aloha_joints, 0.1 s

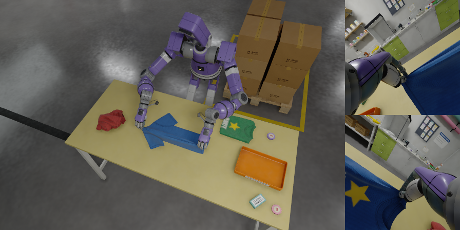R joints 80 34 -41 86 31 -69 32, 681 -212 152, 19 0 -98, 98 0 19, 0, tips 15 44 122, 16 59 126, 5 57 125, -13 52 122. L joints 80 34 -41 86 31 -69 32, 680 213 152, 19 0 -98, -98 0 -19, 0, tips 16 -45 122, 24 -57 125, 4 -56 125, -12 -51 122. Torso joints 421. Base. Camera 1370 368 1432, -53 -27 -80, -38 92 -5
[1.389, 0.602, -0.709, 1.503, 0.541, -1.204, 0.565, 0.00, 0.016, -0.045, 0.122, 0.024, -0.057, 0.125, 0.004, -0.056, 0.125, -0.012, -0.051, 0.122, 1.394, 0.595, -0.711, 1.495, 0.539, -1.207, 0.560, 0.00, 0.015, 0.044, 0.122, 0.016, 0.059, 0.126, 0.005, 0.057, 0.125, -0.013, 0.052, 0.122, 0.421, 0.000, 0.000, 0.000]

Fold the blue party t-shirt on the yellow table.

[1.409, 0.622, -0.706, 1.562, 0.529, -1.213, 0.594, 0.00, 0.019, -0.068, 0.110, 0.020, -0.040, 0.118, 0.005, -0.048, 0.121, -0.012, -0.052, 0.122, 1.402, 0.619, -0.689, 1.554, 0.526, -1.215, 0.572, 0.00, 0.019, 0.070, 0.109, 0.020, 0.037, 0.117, 0.005, 0.049, 0.121, -0.013, 0.052, 0.121, 0.422, 0.000, 0.000, 0.000]
